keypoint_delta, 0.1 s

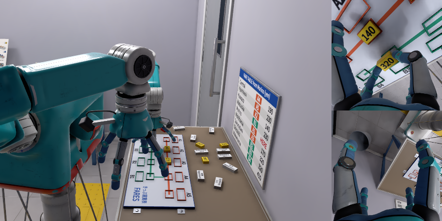R -61 317 517, 0 100 0, 32 0 95, 126, tips 0 -73 123, 72 0 123, 0 72 123, -72 0 123. L -34 567 1119, 2 100 0, 8 0 -100, 33, tips 0 23 123, 89 0 113, 0 -24 123, -89 0 115. Base. Camera 1435, 1 35 94, 100 -3 0

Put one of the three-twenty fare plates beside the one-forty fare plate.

R500500500i500500500 L495503494493499512500500483t500497499i500500500m500505499r496500496 B500500500
